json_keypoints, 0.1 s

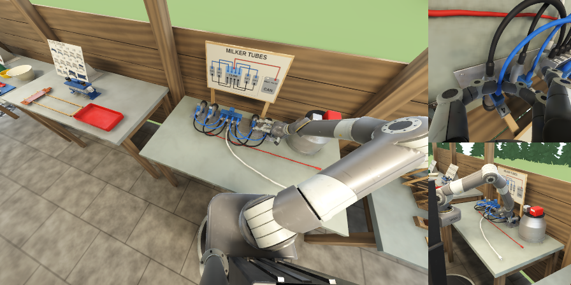R 634 -178 82, 49 38 -78, 25 80 55, 6, tips 0 -17 157, 30 95 177, 0 13 159, -30 94 177. Base. Head 2 56. Camera 11 159 864, 56 2 -83, 3 -100 0
{"arm": {"points": [575.8, -224.0, 176.2, 631.2, -188.3, 75.1, 637.7, -167.5, 89.4], "thumb": [0.0, -16.6, 156.6], "index": [30.3, 94.5, 176.6], "middle": [0.0, 12.8, 159.1], "ring": [-30.3, 94.2, 176.7]}, "base": [0.0, 0.0, 0.000], "head": [0.035, 0.978]}

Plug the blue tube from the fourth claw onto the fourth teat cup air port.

{"arm": {"points": [581.9, -226.8, 177.1, 638.1, -188.8, 77.7, 643.1, -172.8, 88.6], "thumb": [0.0, -0.5, 147.3], "index": [30.3, 94.2, 176.7], "middle": [0.0, -13.2, 142.8]}, "base": [-0.1, 0.0, 0.000], "head": [0.035, 0.976]}
